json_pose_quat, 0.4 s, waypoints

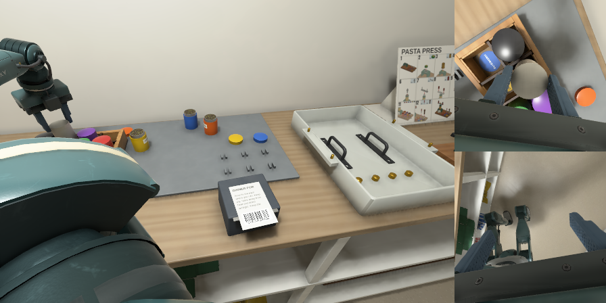R 391 -279 400, 0 0 -100, 0 -100 0, 110. L 114 808 127, -4 27 -96, 98 20 1, 51. Base. Head 45 39. Camera 90 60 453, 55 55 -63, 70 -71 0
{"right": {"position": [0.391, -0.279, 0.400], "rotation": [0.000, -1.000, 0.000, 0.000], "gripper": 0.110}, "left": {"position": [0.114, 0.808, 0.127], "rotation": [0.101, -0.626, -0.768, -0.092], "gripper": 0.051}, "base": [0.000, 0.000, 0.000], "head": [0.779, 0.679]}

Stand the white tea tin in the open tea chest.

{"left": {"position": [0.114, 0.808, 0.091], "rotation": [0.103, -0.626, -0.767, -0.092], "gripper": 0.040}}
